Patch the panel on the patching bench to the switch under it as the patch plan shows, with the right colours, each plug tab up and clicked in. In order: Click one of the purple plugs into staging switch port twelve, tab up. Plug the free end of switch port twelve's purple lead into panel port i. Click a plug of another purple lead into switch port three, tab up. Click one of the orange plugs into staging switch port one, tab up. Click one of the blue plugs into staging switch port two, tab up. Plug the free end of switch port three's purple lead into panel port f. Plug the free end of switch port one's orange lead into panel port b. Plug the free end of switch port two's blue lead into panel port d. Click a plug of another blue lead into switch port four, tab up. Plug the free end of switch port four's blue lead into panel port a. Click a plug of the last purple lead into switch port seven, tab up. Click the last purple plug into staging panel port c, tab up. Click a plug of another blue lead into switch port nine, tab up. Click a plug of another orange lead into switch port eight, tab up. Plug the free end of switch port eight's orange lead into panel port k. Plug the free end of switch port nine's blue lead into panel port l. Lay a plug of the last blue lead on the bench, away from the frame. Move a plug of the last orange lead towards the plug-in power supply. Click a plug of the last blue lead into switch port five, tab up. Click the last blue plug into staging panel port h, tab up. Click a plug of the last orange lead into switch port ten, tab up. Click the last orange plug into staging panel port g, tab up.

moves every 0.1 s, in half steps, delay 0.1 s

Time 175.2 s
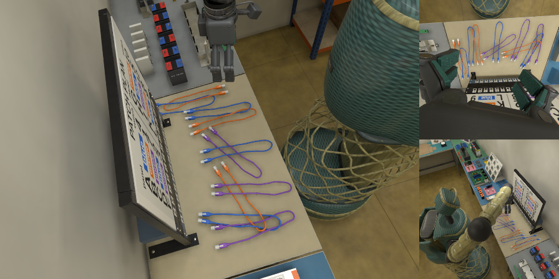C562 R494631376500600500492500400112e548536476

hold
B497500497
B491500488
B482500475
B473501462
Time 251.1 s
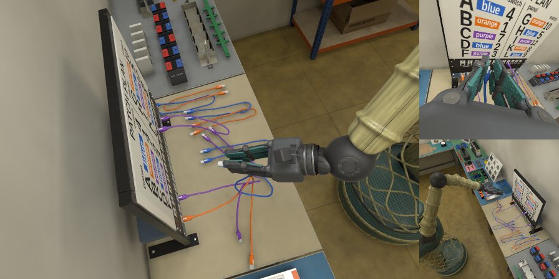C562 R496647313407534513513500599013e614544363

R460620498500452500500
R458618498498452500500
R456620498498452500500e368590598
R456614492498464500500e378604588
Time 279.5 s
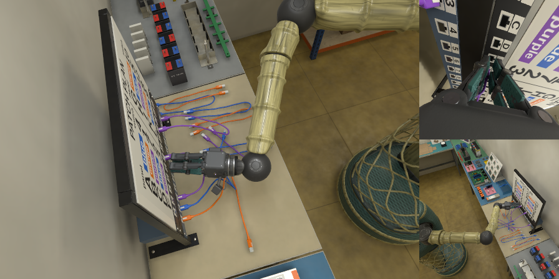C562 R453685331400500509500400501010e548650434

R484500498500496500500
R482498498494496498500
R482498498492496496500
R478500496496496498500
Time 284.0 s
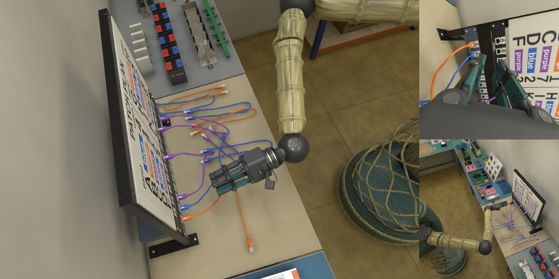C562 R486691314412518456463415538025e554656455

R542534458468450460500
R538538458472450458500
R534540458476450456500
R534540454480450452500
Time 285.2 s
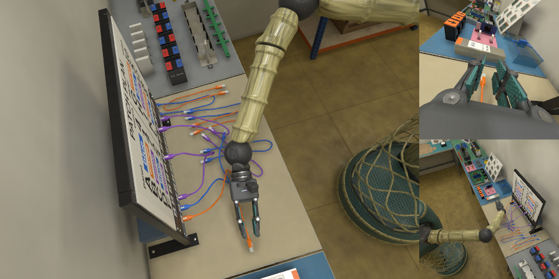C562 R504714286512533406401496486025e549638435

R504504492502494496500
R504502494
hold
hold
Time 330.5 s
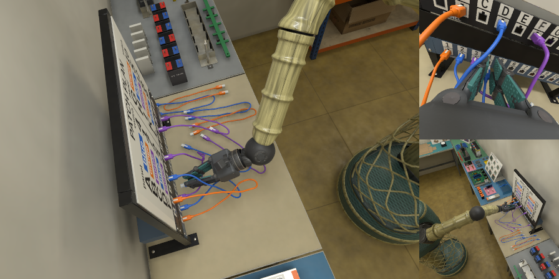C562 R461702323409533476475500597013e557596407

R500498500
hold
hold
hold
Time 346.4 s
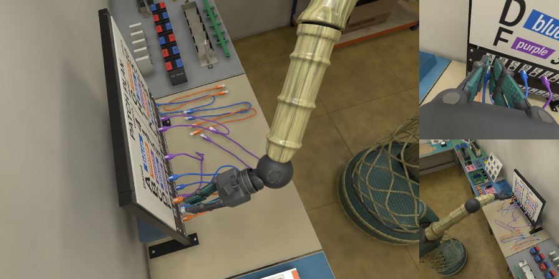C562 R468679298410536476474500597013e563585396

hold
hold
R496498496
R494498494
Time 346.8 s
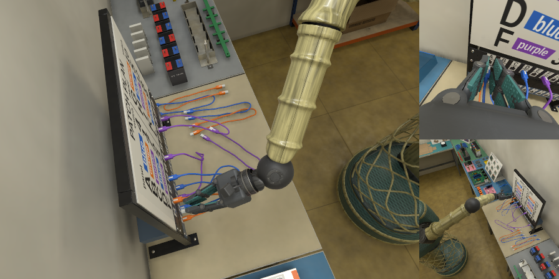C562 R468679298410536476474500597013e564585396

R494498494
R494498496
R492498498
R490500496
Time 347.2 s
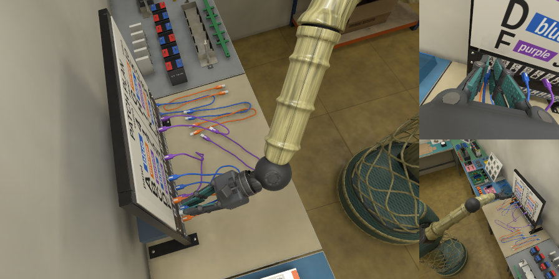C562 R466679297410536476474500597013e563586395

R488500496
R488498496
R490498498
R488498496
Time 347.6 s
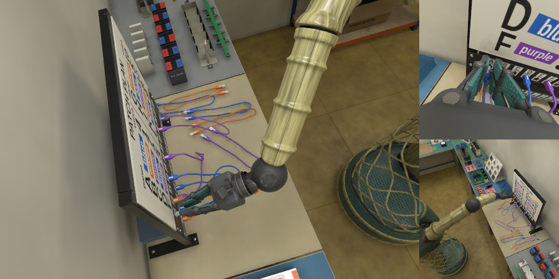C562 R464679296410537476474500597013e563586394

R488498496498500502500
hold
hold
R498498500
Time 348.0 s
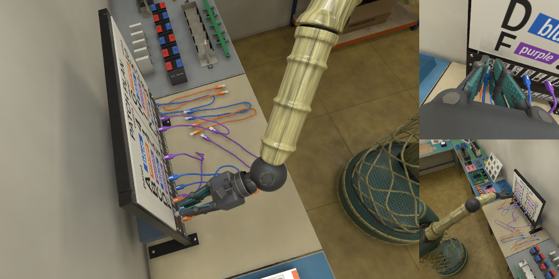C562 R464679296411538476474500597013e563586394

R508498502
R510500502
R508498502
R504498502
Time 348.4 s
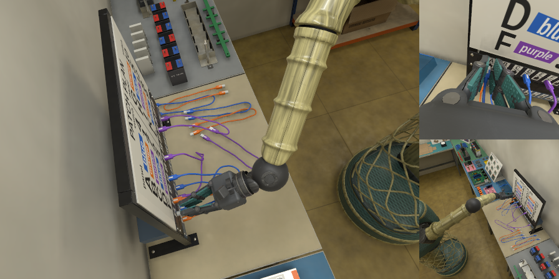C562 R465679297410536476474500597013e563586395

R502500502
hold
hold
hold
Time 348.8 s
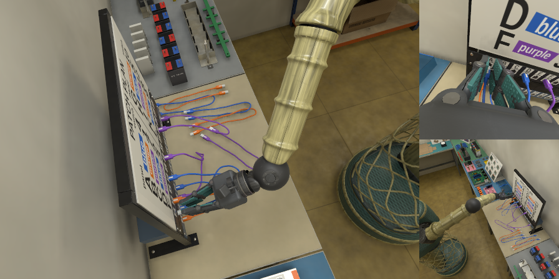C562 R466679297410536476474500597013e563586396

R502498496
hold
R500500500
R498498502
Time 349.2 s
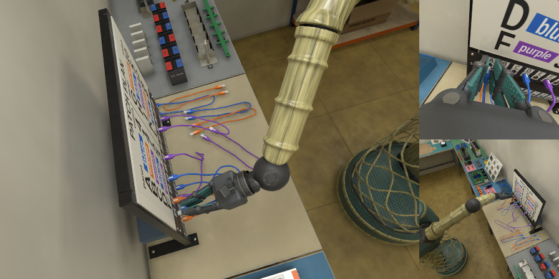C562 R466679297410536476474500597013e563586395

R498498502500498500500
R498498500e504496496
R494500500e504496492
R492498496e500500494
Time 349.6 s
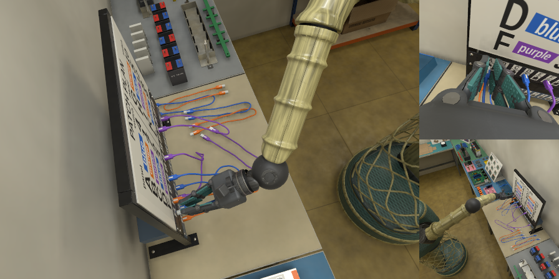C562 R465678297410536475473500596013e563586395

R490498496e498504496
R490500498e498506496
R488500498e498506496
Re496506496
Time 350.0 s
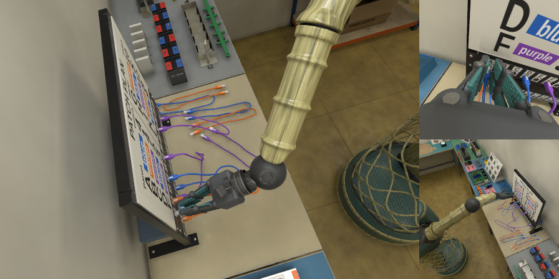C562 R464678297411537475473500596013e563586395

R488500498500502502500
hold
hold
R498502500
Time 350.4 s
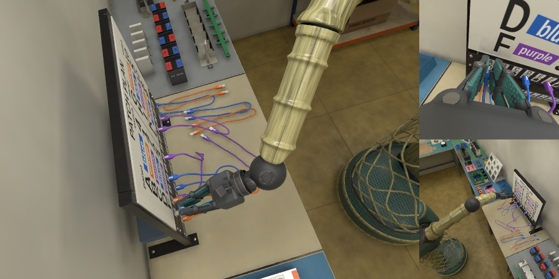C562 R464678297411538476474500596013e563585394

R506500502
R510500504
R510498502
hold
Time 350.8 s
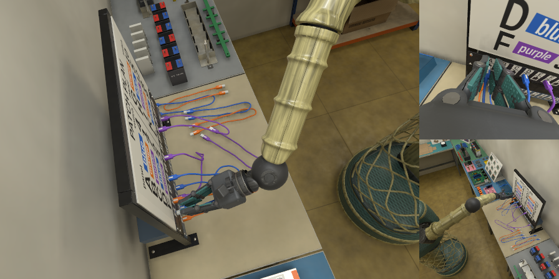C562 R465678297410537476474500597013e563585395

hold
hold
hold
hold
R500500502
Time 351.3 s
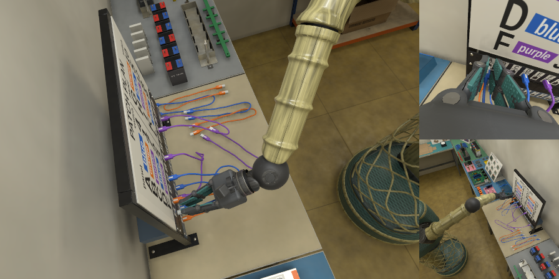C562 R465678297410537476474500597013e563585395

hold
hold
R502498500
hold
hold
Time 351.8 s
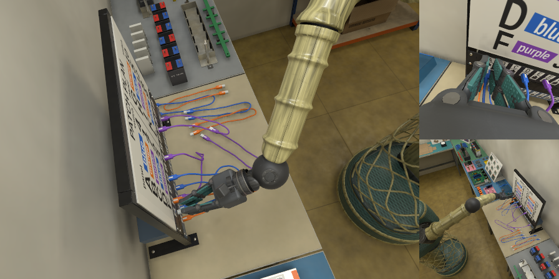C562 R465678297410537476474500597013e563585395

R500500500
R498502500
hold
R496500500
R494498498
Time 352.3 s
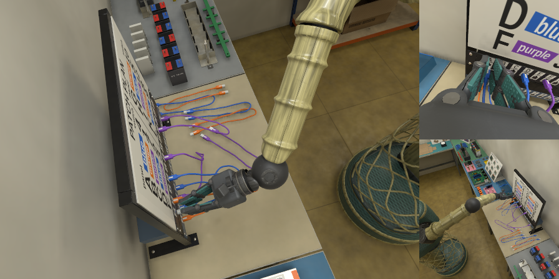C562 R465679298410537476474500597013e563586395

R490498496
R490500496
R492500496
R494500498
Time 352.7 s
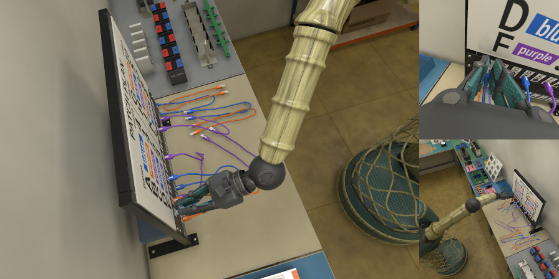C562 R463678297410537476474500597013e563586395

hold
hold
R484500496496500500500
R474502494494500500500
R478504494502500502500
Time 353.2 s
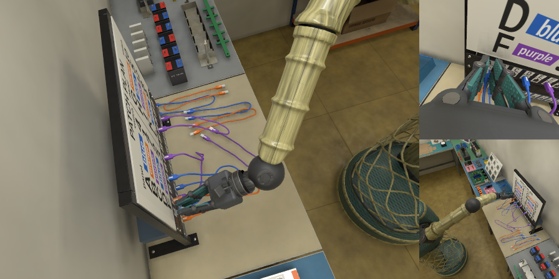C562 R462678297411537475474501597013e563587395

R482504494510500506500
R486504494
R486502498498500502500
R484504498492500500500
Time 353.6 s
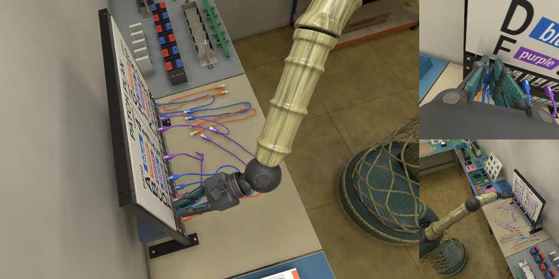C562 R461678296410538477474498597013e563587393

R482504498492500500500
R482506496
R480506494500500504500
R478506494
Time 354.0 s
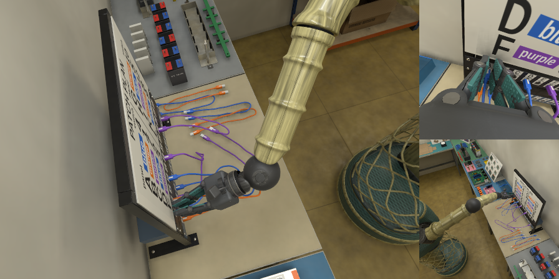C562 R461678296411538475474501596013e562588394

hold
hold
R492502498
R502500502
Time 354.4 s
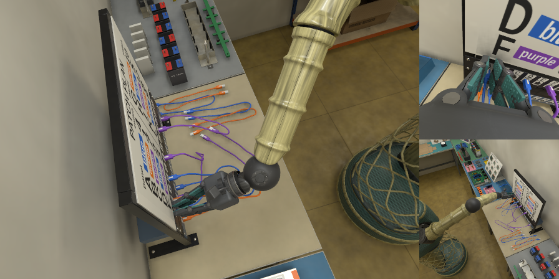C562 R461678296411539475474500596013e562587394

R504500502
R504500500500500502500
R502500502
hold
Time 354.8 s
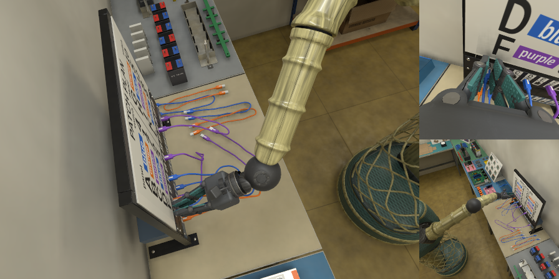C562 R461679296410537475474501596013e562588394

hold
R502500502500502500512
hold
R502500500502500500500
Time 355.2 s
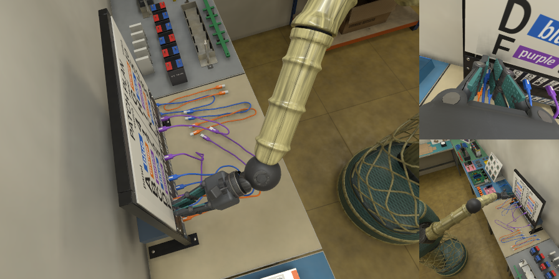C562 R461679297410536475474501597019e562588395

hold
R502498498
hold
hold
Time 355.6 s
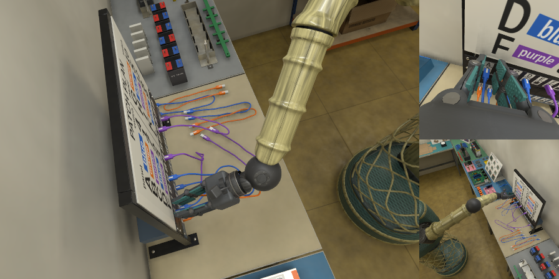C562 R461679297410537476474500597025e562587394

hold
R508494502
R516486504
R528478508e514474510
R536474510e516468512
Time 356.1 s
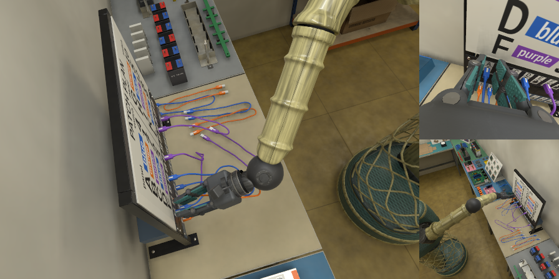C562 R463677297410537476474500597025e563586395

R538482514500502500500e514472512
R538490520500506500500
R554492536500514500500
R576486550500518500500
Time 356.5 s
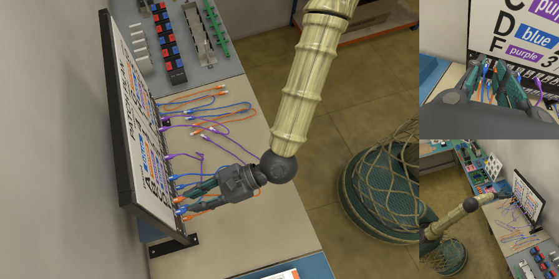C562 R471674300410537477475500597025e566580398

R592484560500520500500e530454518
R594490566500524500500e530456514
R582506572500524500500e522470512
R570524578500524500500
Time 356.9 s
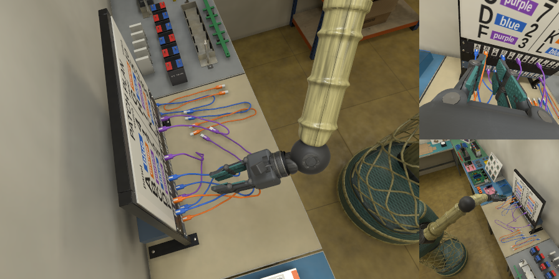C562 R491671314407536492492500600025e573570404

R560536588502524500500
R556544592502524500500
R554548592500524500500
R552550592500524500500e492512506
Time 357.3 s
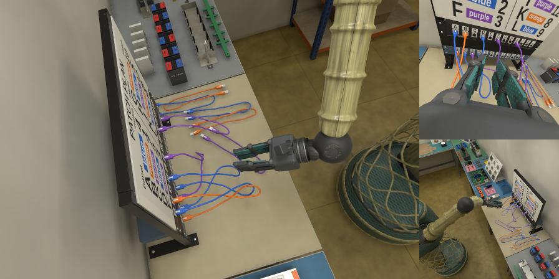C562 R504679332407536507508500600025e572570408

R548552592502524500500e488516504
R542554592502524502500e482524508
R524560592500526500500e476536510
R504566592500528500500
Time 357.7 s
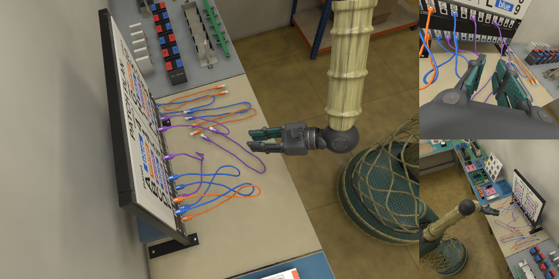C562 R513689349409535521522500598025e570573410

R490572590502526500500
R482574588502526500500
R478572586500526500500
R474568582500524500500
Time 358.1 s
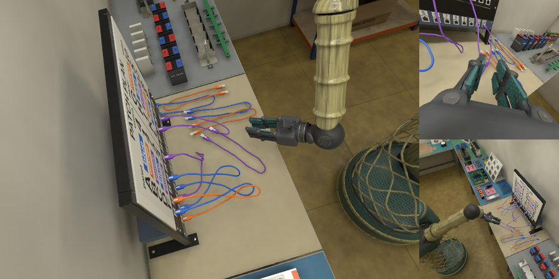C562 R512704369414535538540500592025e563584413

R462560566500518500500e476548512
R450550546500510500500
R442534522500504502500
R440520502
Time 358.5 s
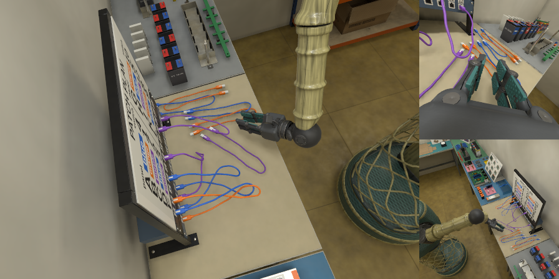C562 R504717383420535549552500585025e558594417

R440508488500500500500
R442500482
R446498480
R450498478
